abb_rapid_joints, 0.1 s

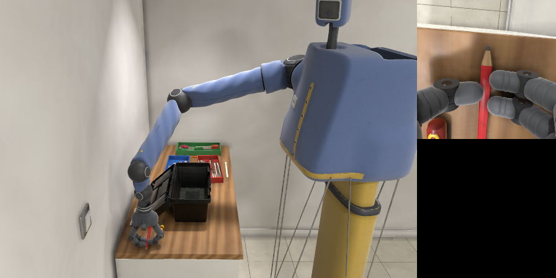R joints 75 17 -109 77 -63 -9 158, 784 -24 3, 0 1 -100, 99 -12 0, 5, tips 0 -15 158, 15 12 160, -15 12 160. Torso joints 904. Base. Camera 718 1294 1061, -14 -91 -39, -99 15 1
MoveAbsJ [75.0,16.5,-109.3,76.9,-63.4,-9.1,157.9], vmax, fine, tool0;
g_MoveTo 4.7;
Set_thumb [0.0,-15.2,158.1];
Set_index [15.2,12.2,159.6];
Set_middle [-15.2,11.9,159.6];
Set_torso [903.6];
Set_base [0.0,0.0,0.0];

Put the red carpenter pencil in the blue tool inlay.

MoveAbsJ [75.0,14.1,-109.5,75.0,-63.5,-8.7,158.6], vmax, fine, tool0;
g_MoveTo 0.0;
Set_thumb [0.0,-10.2,156.1];
Set_index [15.2,10.1,158.7];
Set_middle [-15.2,9.9,158.8];
Set_torso [905.1];
